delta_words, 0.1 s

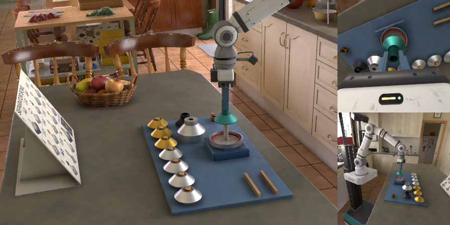R 149 568 1448, 0 100 0, -6 0 -100, 24. Base. Camera 1646, -2 38 93, 100 5 0

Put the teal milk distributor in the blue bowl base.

R down 5 close 24 B500500500
